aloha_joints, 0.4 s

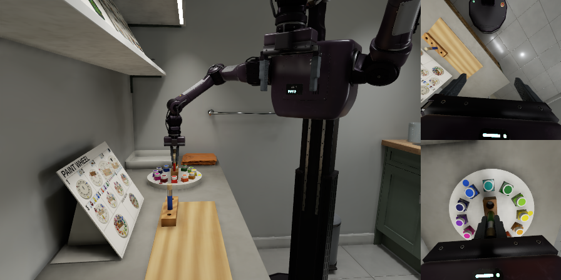R joints 81 112 -119 82 -53 9 17, 151 -670 114, 1 1 -100, -71 71 0, 15. L joints 140 16 -122 90 -76 48 156, 490 82 486, 0 0 -100, 0 100 0, 110. Torso joints 857. Base. Camera 1091 334 470, -77 -62 -18, -63 78 1
[2.450, 0.274, -2.129, 1.570, -1.328, 0.834, 2.726, 1.00, 1.407, 1.958, -2.072, 1.426, -0.921, 0.158, 0.288, 0.14, 0.857, 0.000, 0.000, 0.000]

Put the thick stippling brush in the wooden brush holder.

[2.450, 0.274, -2.128, 1.570, -1.328, 0.834, 2.727, 1.00, 1.410, 1.933, -2.117, 1.408, -0.883, 0.164, 0.303, 0.00, 0.857, 0.000, 0.000, 0.000]
